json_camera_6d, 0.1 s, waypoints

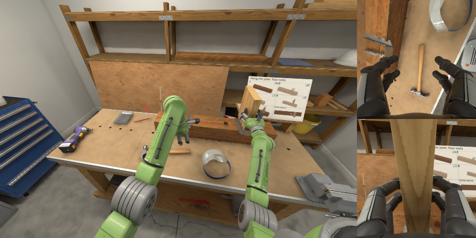R 443 -43 759, 18 -65 74, 98 6 -18, 31, tips 19 -23 145, 18 23 145, -18 24 145, -18 -23 145. L 30 84 661, 17 50 85, 6 85 -52, 76, tips 18 46 147, 18 -46 147, -18 -46 147, -18 46 147. Base. Camera 707, 0 -78 -62
{"right": {"position": [0.443, -0.043, 0.759], "rotation": [-0.073, -0.761, -0.645, 0.981, 0.062, -0.185], "gripper": 0.031, "thumb": [0.019, -0.023, 0.145], "index": [0.018, 0.023, 0.145], "middle": [-0.018, 0.024, 0.145], "ring": [-0.018, -0.023, 0.145]}, "left": {"position": [0.030, 0.084, 0.661], "rotation": [0.983, -0.142, -0.118, 0.061, 0.854, -0.517], "gripper": 0.076, "thumb": [0.018, 0.046, 0.147], "index": [0.018, -0.046, 0.147], "middle": [-0.018, -0.046, 0.147], "ring": [-0.018, 0.046, 0.147]}, "base": [0.000, 0.000, 0.000]}

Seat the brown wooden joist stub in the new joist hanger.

{"right": {"position": [0.447, -0.036, 0.757], "rotation": [-0.032, -0.750, -0.660, 0.983, 0.097, -0.158], "gripper": 0.016, "thumb": [0.018, 0.003, 0.134], "index": [0.017, -0.013, 0.127], "middle": [-0.019, -0.012, 0.129], "ring": [-0.019, 0.011, 0.129]}, "left": {"position": [0.029, 0.084, 0.661], "rotation": [0.983, -0.141, -0.118, 0.061, 0.856, -0.513], "gripper": 0.076, "thumb": [0.019, 0.046, 0.146], "index": [0.018, -0.047, 0.147], "middle": [-0.018, -0.046, 0.147], "ring": [-0.018, 0.046, 0.147]}, "base": [0.000, -0.001, 0.000]}
